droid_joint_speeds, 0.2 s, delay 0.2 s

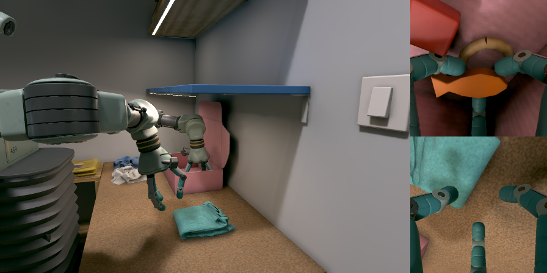R joints 100 38 -101 114 -129 93 47, 516 -163 92, 27 0 -96, -96 -3 -27, 54, tips 0 -35 146, 31 18 146, -30 17 146. L joints 87 14 -97 45 -117 91 69, 689 163 16, 13 0 -99, 43 90 5, 41, tips 0 28 131, 24 -11 131, -28 -15 132. Torso joints 264. Base. Camera 463 -840 385, 23 96 -17, 97 -23 1

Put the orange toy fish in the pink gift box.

[0.00, 0.00, 0.00, 0.00, 0.00, 0.00, 0.00, 0.62, 0.000, 0.000, 0.000, 0.000, 0.000, 0.000, 0.000, 0.000, 0.000, 0.01, 0.00, 0.00, 0.00, 0.00, 0.01, 0.00, 0.66, 0.000, 0.013, 0.009, 0.016, -0.010, 0.005, -0.014, -0.011, 0.022, 0.000, 0.000, 0.000, 0.00]
